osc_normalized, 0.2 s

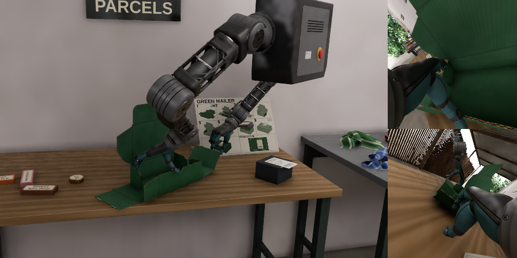R 351 -109 69, 11 34 -93, 7 93 35, 38, tips 15 10 124, 15 83 125, 6 43 74, -10 40 66. L 374 271 73, 10 -6 -99, -90 -43 -7, 96, tips 15 34 109, 21 -125 111, 4 -126 112, -13 -126 109. Base. Camera -553 1281 597, 58 -78 -25, -80 -60 3

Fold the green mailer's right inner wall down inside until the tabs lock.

[0.013, 0.114, -0.048, 0.075, -0.002, 0.000, 0.20, 0.000, 0.000, 0.000, 0.000, 0.000, 0.000, 0.000, 0.000, 0.000, 0.000, 0.000, 0.000, 0.000, 0.000, 0.000, 0.000, 0.000, 0.000, -1.00, 0.000, 0.000, 0.000, 0.000, 0.000, 0.000, 0.000, 0.000, 0.000, 0.000, 0.000, 0.000, 0.000, 0.000, 0.000]
